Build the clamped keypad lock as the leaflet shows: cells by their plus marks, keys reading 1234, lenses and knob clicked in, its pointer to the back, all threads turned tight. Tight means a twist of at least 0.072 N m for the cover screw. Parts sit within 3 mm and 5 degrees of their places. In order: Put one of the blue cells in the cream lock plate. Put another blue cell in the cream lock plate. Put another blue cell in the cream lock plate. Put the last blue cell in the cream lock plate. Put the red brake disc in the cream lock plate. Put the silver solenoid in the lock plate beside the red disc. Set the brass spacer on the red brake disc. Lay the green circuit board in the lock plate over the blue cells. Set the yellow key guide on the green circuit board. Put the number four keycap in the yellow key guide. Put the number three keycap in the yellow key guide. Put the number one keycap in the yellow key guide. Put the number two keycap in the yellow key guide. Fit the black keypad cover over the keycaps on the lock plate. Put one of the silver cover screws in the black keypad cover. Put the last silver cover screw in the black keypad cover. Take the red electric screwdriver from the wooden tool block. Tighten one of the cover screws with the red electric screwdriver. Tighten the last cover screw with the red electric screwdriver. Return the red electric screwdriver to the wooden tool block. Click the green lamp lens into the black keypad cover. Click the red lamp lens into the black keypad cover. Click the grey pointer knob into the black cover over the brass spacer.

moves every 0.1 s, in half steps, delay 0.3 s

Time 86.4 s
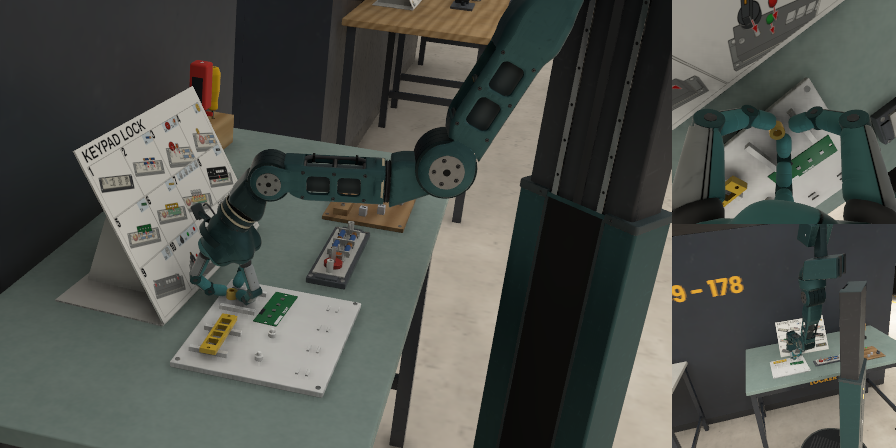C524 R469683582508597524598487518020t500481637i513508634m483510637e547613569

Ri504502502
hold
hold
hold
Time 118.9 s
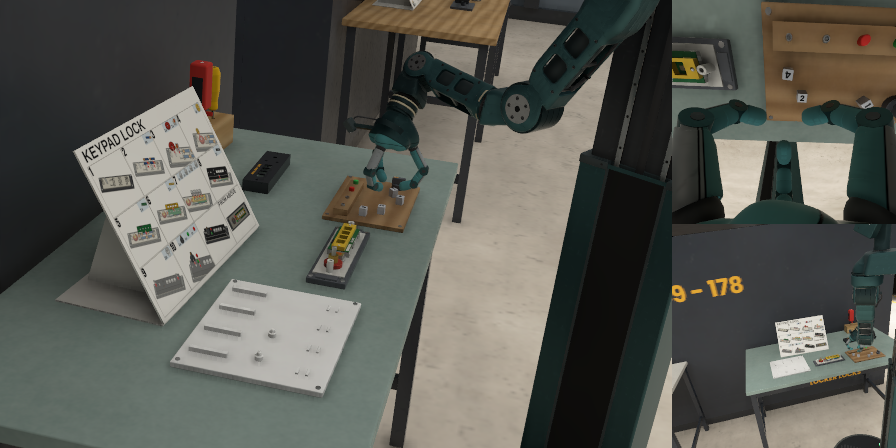C524 R537666676499600499565501576045t500470637i527515636m474515637e592608639

hold
hold
hold
hold
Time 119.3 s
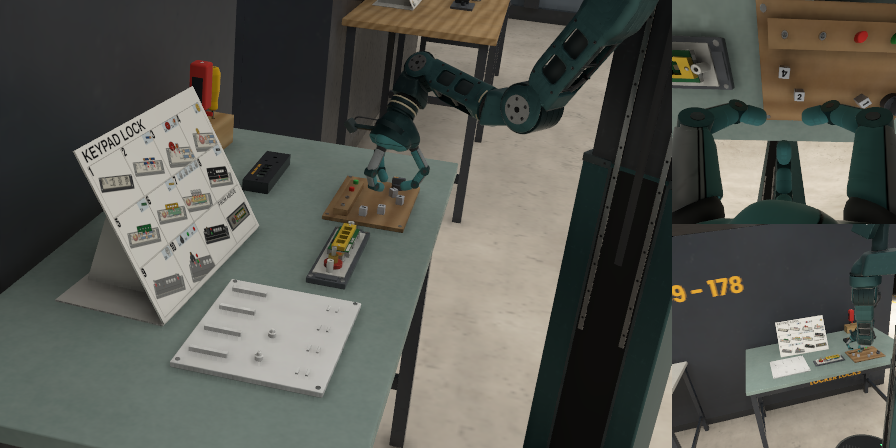C524 R537666676500600500565500576045t500470637i527515636m474515637e594608641

hold
hold
hold
B500500500
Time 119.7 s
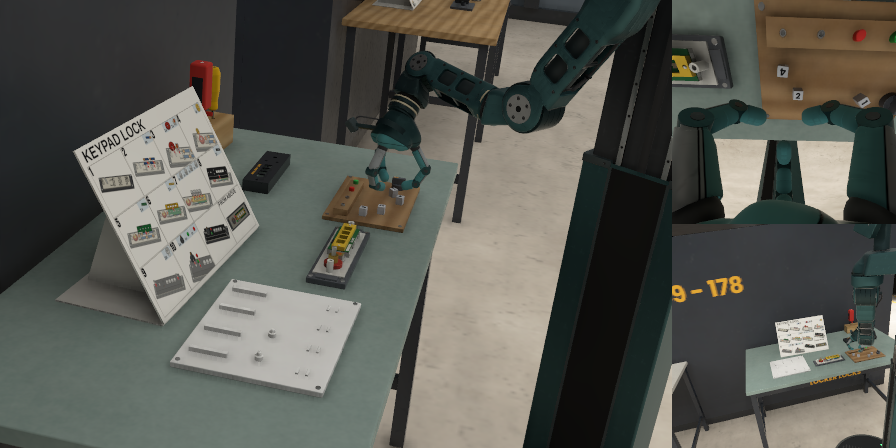C524 R537666676500600500565500576045t500470637i527515636m474515637e594608641

hold
hold
hold
hold
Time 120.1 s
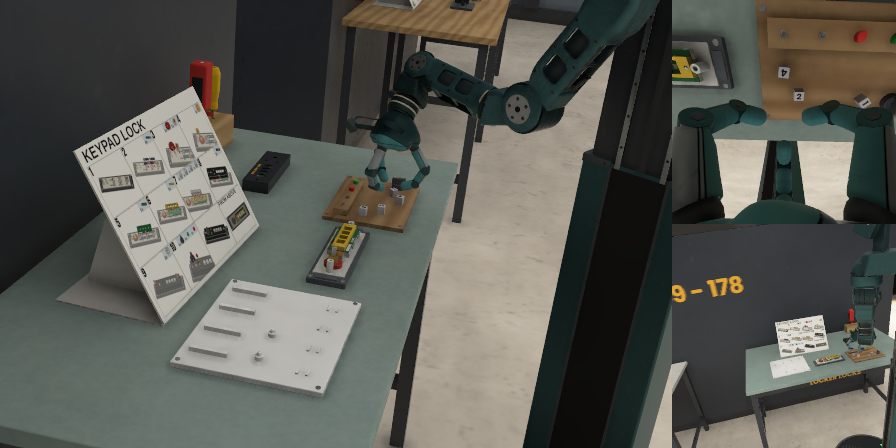C524 R537666676500600500565500576045t500470637i527515636m474515637e594608641

hold
hold
hold
hold
